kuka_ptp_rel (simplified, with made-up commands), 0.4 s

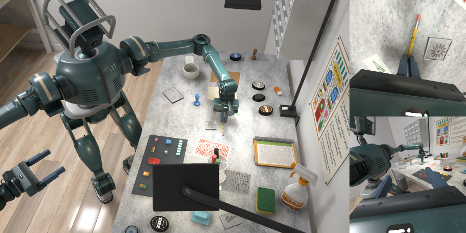R joints 74 86 -77 93 -1 91 -93, 365 -313 239, -13 99 0, 99 13 0, 90. L joints 82 75 -88 94 -92 85 -24, 439 439 13, 0 0 -100, -69 -72 0, 6. Torso joints 268. Base. Camera 1089 -317 1086, -55 40 -73, 60 80 -2

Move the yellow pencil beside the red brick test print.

L: PTP_REL {A1 2.11, A2 0.04, A3 1.66, A4 0.51, A5 0.84, A6 3.66, A7 0.37}
L: GRIP(4.4)
